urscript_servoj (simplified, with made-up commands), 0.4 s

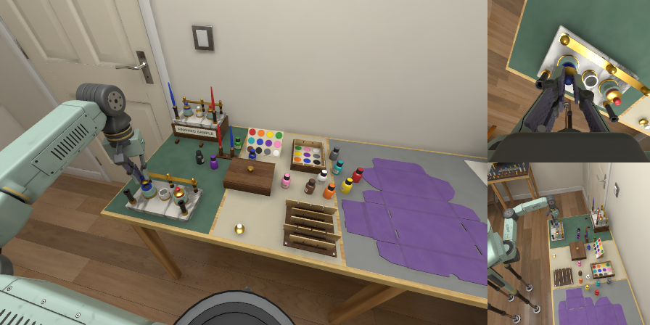R joints -77 99 80 93 81 100 152, 689 260 109, 0 0 -100, 18 -98 0, 11. Torso joints 572. Base. Camera 239 -9 547, 73 -8 -68, -11 -99 0
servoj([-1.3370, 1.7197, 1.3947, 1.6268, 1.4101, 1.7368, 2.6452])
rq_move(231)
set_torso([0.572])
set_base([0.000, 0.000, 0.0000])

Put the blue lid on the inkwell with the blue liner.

servoj([-1.3454, 1.6972, 1.4156, 1.6489, 1.4309, 1.7148, 2.6378])
rq_move(255)
